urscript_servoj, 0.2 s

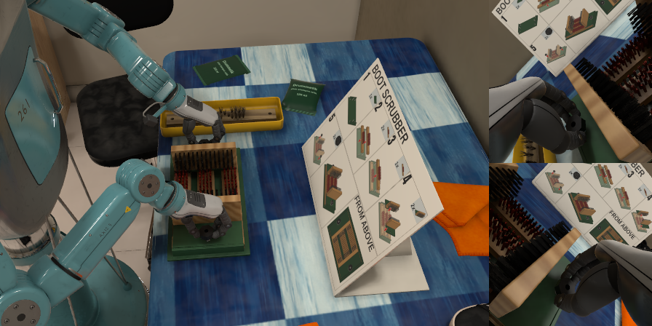R joints 18 23 -38 117 3 -81 38, 440 -131 810, 0 0 -100, 100 9 0, 21, tips 15 28 124, 23 64 125, 6 64 125. L joints 35 34 -61 116 8 -82 65, 441 128 810, 0 0 -100, -100 0 0, 21, tips 15 -28 124, 24 -63 126, 6 -64 125. Torso joints 313. Base. Camera 488 -765 1677, 4 69 -73, 100 -7 -2
servoj([0.3131, 0.3955, -0.6581, 2.0341, 0.0476, -1.4091, 0.6708]) # right
rq_move(200) # right
set_thumb([0.015, 0.028, 0.124]) # right
set_index([0.023, 0.064, 0.125]) # right
set_middle([0.006, 0.064, 0.125]) # right
servoj([0.6140, 0.5891, -1.0592, 2.0244, 0.1373, -1.4351, 1.1318]) # left
rq_move(200) # left
set_thumb([0.015, -0.028, 0.124]) # left
set_index([0.024, -0.063, 0.126]) # left
set_middle([0.006, -0.064, 0.125]) # left
set_torso([0.313])
set_base([0.000, 0.000, 0.0000])

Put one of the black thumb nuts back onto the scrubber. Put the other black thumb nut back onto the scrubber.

servoj([0.3083, 0.3954, -0.6599, 2.0247, 0.0435, -1.3965, 0.6722]) # right
rq_move(239) # right
set_thumb([0.016, 0.038, 0.122]) # right
set_index([0.023, 0.059, 0.124]) # right
set_middle([0.006, 0.059, 0.123]) # right
servoj([0.6087, 0.5890, -1.0612, 2.0172, 0.1308, -1.4250, 1.1336]) # left
rq_move(239) # left
set_thumb([0.016, -0.039, 0.121]) # left
set_index([0.023, -0.058, 0.124]) # left
set_middle([0.007, -0.061, 0.124]) # left
set_base([0.000, 0.000, -0.0001])
